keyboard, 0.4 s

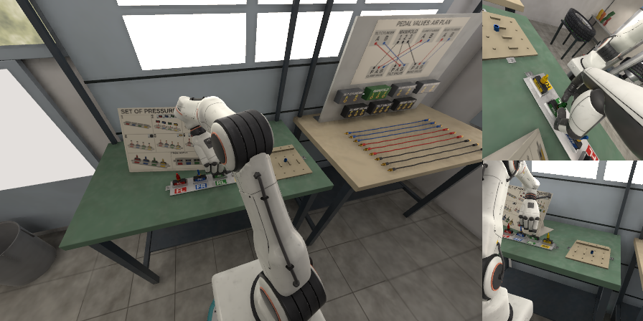R -100 576 523, -2 100 0, 68 1 -73, 7, tips 24 46 154, 25 86 156, 9 63 91, -14 59 81, -32 58 73. Base. Camera 1492, 0 70 72, 100 0 0

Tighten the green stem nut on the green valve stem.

> d3 w1 q46 x1 thumb 0 0 1 middle 0 0 4 ring 0 0 6 little 1 -1 4
